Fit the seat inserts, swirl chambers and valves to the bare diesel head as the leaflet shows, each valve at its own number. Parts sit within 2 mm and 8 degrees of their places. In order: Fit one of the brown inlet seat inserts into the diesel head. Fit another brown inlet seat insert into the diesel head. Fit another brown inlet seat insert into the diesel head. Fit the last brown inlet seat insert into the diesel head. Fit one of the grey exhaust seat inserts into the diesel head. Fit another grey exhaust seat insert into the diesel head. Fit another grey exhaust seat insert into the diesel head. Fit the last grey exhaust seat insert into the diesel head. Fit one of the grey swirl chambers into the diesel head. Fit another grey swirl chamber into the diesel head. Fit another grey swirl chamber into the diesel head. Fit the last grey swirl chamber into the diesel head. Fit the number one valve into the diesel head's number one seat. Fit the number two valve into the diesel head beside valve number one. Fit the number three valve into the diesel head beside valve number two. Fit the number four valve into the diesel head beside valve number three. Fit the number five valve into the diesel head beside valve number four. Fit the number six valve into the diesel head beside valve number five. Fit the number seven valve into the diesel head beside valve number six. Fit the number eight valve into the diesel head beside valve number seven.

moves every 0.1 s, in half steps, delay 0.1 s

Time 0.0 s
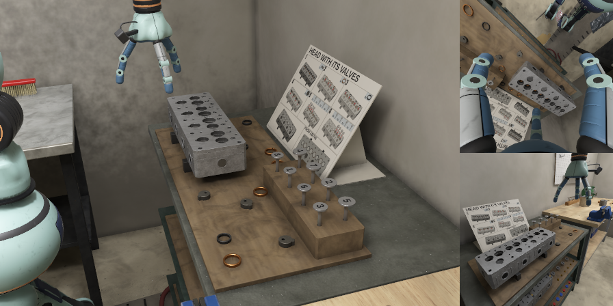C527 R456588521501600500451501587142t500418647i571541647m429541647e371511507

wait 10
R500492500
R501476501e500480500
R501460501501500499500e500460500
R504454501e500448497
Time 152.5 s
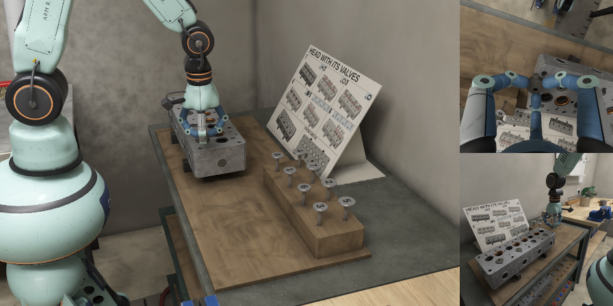C527 R480630530500600500498500600024t500479631i517510631m482510631e422504519

R478482589501534501500
R478490589503532500500
R478500589503520500500
R479510587
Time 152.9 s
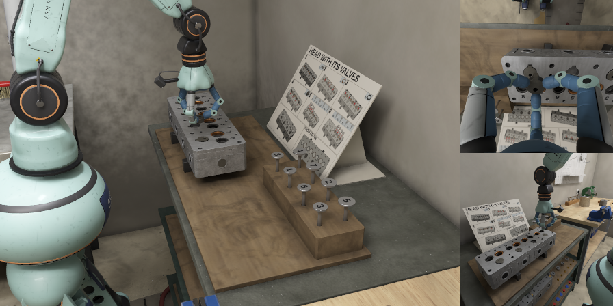C527 R476626549501600499523501597024t500479631i517510630m482510631e418503523

R483522574
R486532556501500501500
R493534531
R498532511
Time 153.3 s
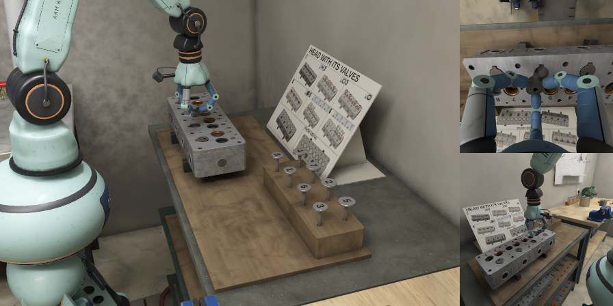C527 R472630566500600499527500596024t500479631i517510630m482510631e422505530

R500522500
R499512499
R500506500
hold
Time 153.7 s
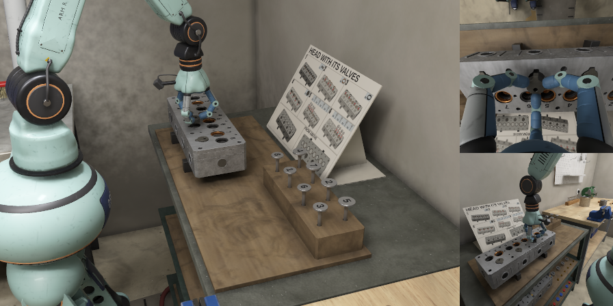C527 R472635567500600500526500596024t500479631i517510630m482510631e425507533

hold
Rt500515489i480488484m522488483
hold
hold
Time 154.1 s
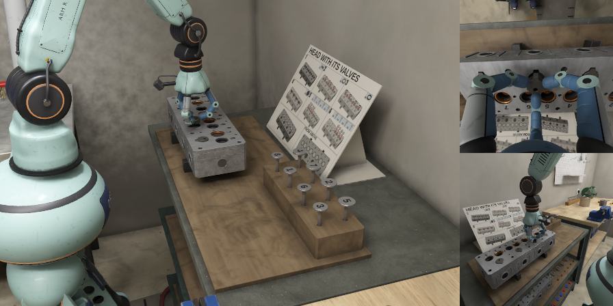C527 R472635567500600500526500596024t500479631i517510631m482510631e425507533

R499504501500498500500
R500508503500496500500
R500510503500496500500
R500510500m520488483
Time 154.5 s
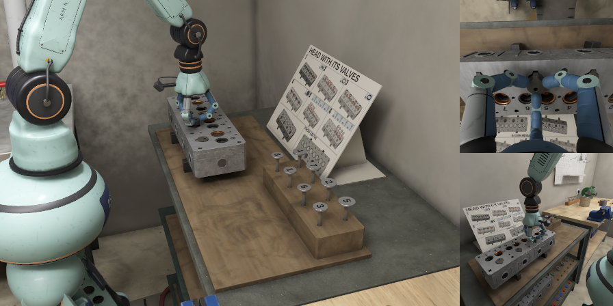C527 R472636567500600500525500597024t500479631i517509631m483510631e426508533

R500510500
R500508500
R500506500t500514490i480490484m520488484
R500506500
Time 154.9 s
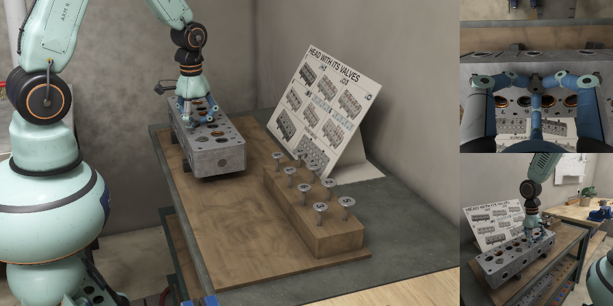C527 R472638567500600500524500597024t500479631i517509631m482510631e427508534

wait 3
Rt500512492i484491488m517490487
R500498500t500505497i493496496m507496496
Rt500499500i501500500m499500500
Rt500497500i502502500m497501500
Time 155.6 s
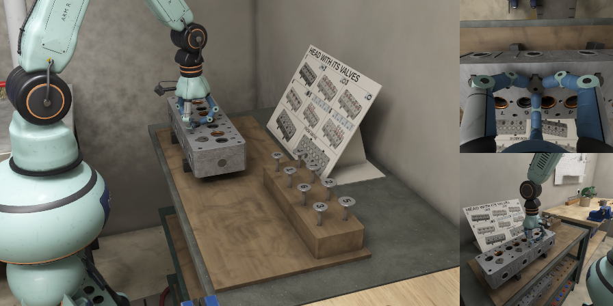C527 R472639567500600500524500597024t500479632i517509631m482510631e427509535

Rt500496500i503502500m497502500
Ri503502501
Rt500498501i503502501m498502501
hold
R500498500t500496501i505503501m495503501
